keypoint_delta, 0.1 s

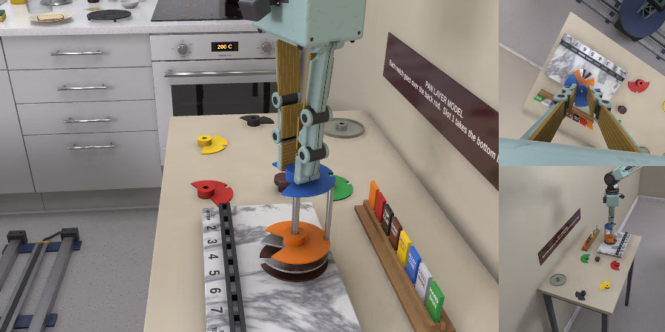R 64 309 603, 0 100 0, -47 0 88, 29. Base. Camera 1377, 0 47 88, 100 0 0

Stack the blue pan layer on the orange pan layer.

R500519500495500509505500491 B500500500
